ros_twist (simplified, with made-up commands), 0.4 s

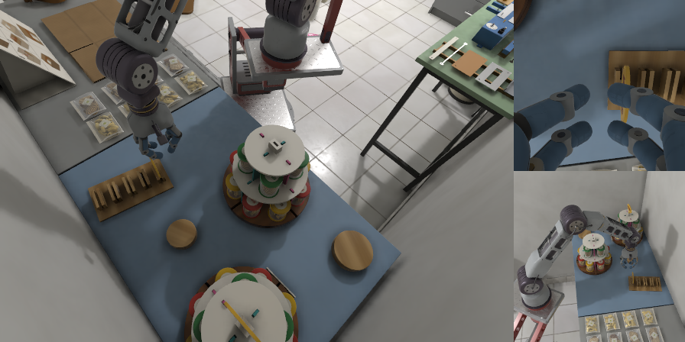R 700 -427 949, -1 0 -100, 39 -92 0, 14, tips 18 -15 147, 18 15 147, -18 15 147, -18 -15 147. Base. Camera 1131 -293 1543, -47 14 -87, 18 98 7

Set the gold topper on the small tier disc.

twist: {linear: {x: -0.021, y: -0.097, z: -0.096}, angular: {x: -0.01, y: 0.00, z: -0.05}}
gripper: {position: 0.014}
thumb: {thumb_x: 0.000, thumb_y: 0.000, thumb_z: 0.000}
index: {index_x: 0.000, index_y: 0.000, index_z: 0.000}
middle: {middle_x: 0.000, middle_y: 0.000, middle_z: 0.000}
ring: {ring_x: 0.000, ring_y: 0.000, ring_z: 0.000}
cmd_vel: {linear: {x: 0.000, y: 0.000}, angular: {z: 0.000}}
